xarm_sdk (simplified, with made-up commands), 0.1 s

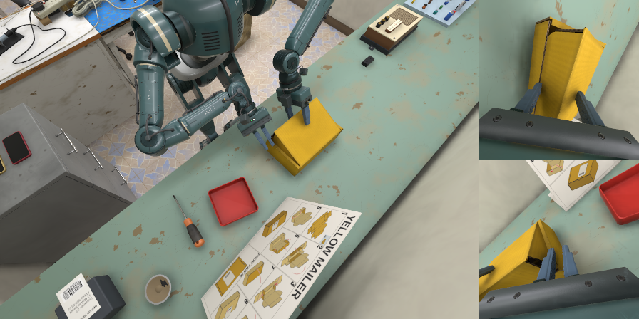R 483 -119 885, 81 0 -59, -25 -91 -35, 14. L 489 23 909, 52 -1 -86, 86 1 52, 66. Base. Camera 693 -423 1576, -31 25 -92, 66 75 -2
right.set_servo_cartesian([483.3, -118.6, 884.7, -149.6, -47.0, -38.5])
right.set_gripper_position(110)
left.set_servo_cartesian([488.6, 23.3, 908.6, 148.8, 0.8, 90.2])
left.set_gripper_position(511)
base.move(0.0, 0.0, 0.0)

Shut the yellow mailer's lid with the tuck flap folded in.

right.set_servo_cartesian([482.8, -118.5, 882.2, -150.7, -46.8, -37.3])
left.set_servo_cartesian([483.6, 24.0, 908.7, 157.6, 0.4, 89.8])
left.set_gripper_position(507)
base.move(0.0, -0.1, 0.0)
